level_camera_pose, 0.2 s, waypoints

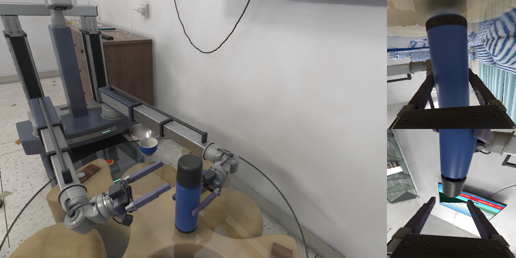R -59 412 446, 85 -43 29, -32 0 95, 80. L 8 540 465, -67 11 -73, 74 0 -67, 72. Camera 1097, 3 51 86, 100 -6 0
R485603361585457529468500595080 L502635366433511427574500433072

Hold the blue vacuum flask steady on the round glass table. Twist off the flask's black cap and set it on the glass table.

R493603364585457529468500595080 L502635366433510427574500433064
